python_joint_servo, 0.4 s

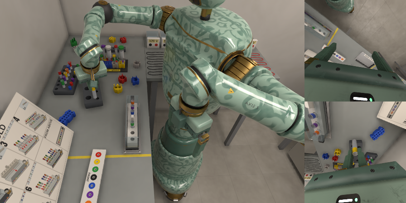R joints 105 18 -98 85 -129 124 -68, 492 -110 222, 1 -25 -97, 100 1 0, 15. L joints 136 70 -108 119 158 -127 95, 356 329 327, 1 0 -100, 0 100 0, 110. Torso joints 402. Base. Camera 619 560 805, -38 -59 -72, -87 50 5
right.servo_j([1.831, 0.312, -1.702, 1.486, -2.255, 2.168, -1.188])
right.gripper.move(0.015)
left.servo_j([2.378, 1.218, -1.886, 2.082, 2.754, -2.220, 1.656])
left.gripper.move(0.110)
torso.move(0.402)
base.move(0.000, 0.000, 0.000)

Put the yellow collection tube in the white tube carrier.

right.servo_j([1.781, 0.081, -1.618, 1.407, -2.255, 2.262, -0.834])
right.gripper.move(0.012)
left.servo_j([2.376, 1.219, -1.885, 2.083, 2.753, -2.219, 1.654])
